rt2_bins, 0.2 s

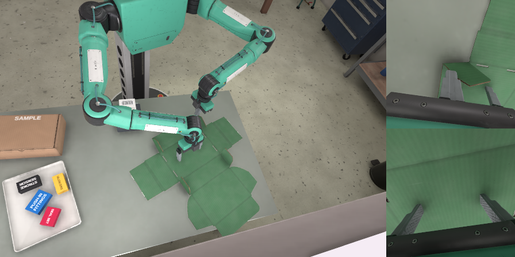R 655 -87 16, 14 1 -99, -6 100 0, 110. L 516 37 89, 0 -7 -100, 100 7 0, 0. Base. Camera 976 -491 1058, -35 40 -85, 54 82 17

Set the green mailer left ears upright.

0 128 128 128 128 128 128 0 152 129 133 127 128 127 254 128 128 128
